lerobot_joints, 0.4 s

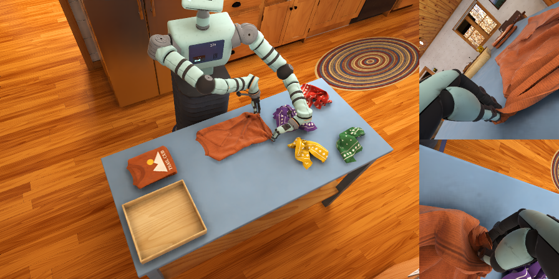R joints 93 -10 -93 75 81 -70 -15, 342 230 878, 72 -9 -69, -51 61 -61, 0, tips 14 37 102, 18 48 105, 3 47 104. L joints 36 46 -27 64 140 -81 -63, 522 255 862, 9 -41 -91, -20 89 -42, 0, tips 11 -37 105, 18 -43 106, 3 -40 105. Torso joints 282. Base. Camera 1220 -377 2098, -53 20 -82, 31 95 3
{"right_j1.pos": 93.0, "right_j2.pos": -10.2, "right_j3.pos": -92.7, "right_j4.pos": 74.9, "right_j5.pos": 81.1, "right_j6.pos": -70.3, "right_j7.pos": -14.5, "right_grip.pos": 0, "right_thumb_x.pos": 13.9, "right_thumb_y.pos": 37.4, "right_thumb_z.pos": 101.8, "right_index_x.pos": 18.2, "right_index_y.pos": 47.6, "right_index_z.pos": 104.7, "right_middle_x.pos": 3.5, "right_middle_y.pos": 47.0, "right_middle_z.pos": 103.7, "left_j1.pos": 36.3, "left_j2.pos": 46.4, "left_j3.pos": -26.7, "left_j4.pos": 64.1, "left_j5.pos": 139.7, "left_j6.pos": -81.3, "left_j7.pos": -62.8, "left_grip.pos": 0, "left_thumb_x.pos": 10.8, "left_thumb_y.pos": -36.9, "left_thumb_z.pos": 105.2, "left_index_x.pos": 17.8, "left_index_y.pos": -43.4, "left_index_z.pos": 105.9, "left_middle_x.pos": 3.5, "left_middle_y.pos": -39.6, "left_middle_z.pos": 104.9, "t1.pos": 282.4, "forward.pos": 0.0, "left.pos": 0.0, "turn_left.pos": 0.0}

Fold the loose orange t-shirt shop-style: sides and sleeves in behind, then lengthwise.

{"right_j1.pos": 93.0, "right_j2.pos": -10.1, "right_j3.pos": -92.7, "right_j4.pos": 74.9, "right_j5.pos": 81.1, "right_j6.pos": -70.3, "right_j7.pos": -14.5, "right_grip.pos": 0, "right_thumb_x.pos": 14.8, "right_thumb_y.pos": 48.0, "right_thumb_z.pos": 97.0, "right_index_x.pos": 17.3, "right_index_y.pos": 38.1, "right_index_z.pos": 101.2, "right_middle_x.pos": 3.8, "right_middle_y.pos": 44.4, "right_middle_z.pos": 102.8, "left_j1.pos": 36.3, "left_j2.pos": 46.3, "left_j3.pos": -26.7, "left_j4.pos": 64.1, "left_j5.pos": 139.6, "left_j6.pos": -81.3, "left_j7.pos": -62.8, "left_grip.pos": 47, "left_thumb_x.pos": 13.7, "left_thumb_y.pos": -13.5, "left_thumb_z.pos": 104.0, "left_index_x.pos": 17.7, "left_index_y.pos": -65.2, "left_index_z.pos": 105.1, "left_middle_x.pos": 3.3, "left_middle_y.pos": -64.7, "left_middle_z.pos": 104.9, "t1.pos": 282.5, "forward.pos": 0.0, "left.pos": -0.1, "turn_left.pos": 0.0}
